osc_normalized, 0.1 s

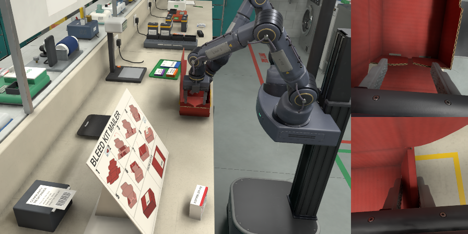R 505 -78 32, 55 0 -84, 0 -100 0, 23. L 486 127 79, 1 -18 -98, -100 0 -1, 72. Base. Camera 471 1431 744, 7 -86 -50, -100 -9 3

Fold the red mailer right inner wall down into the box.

[0.000, -0.012, 0.003, 0.013, 0.006, 0.001, 0.73, 0.000, 0.001, -0.003, 0.002, -0.004, 0.003, -0.26, 0.000, 0.000, 0.000]
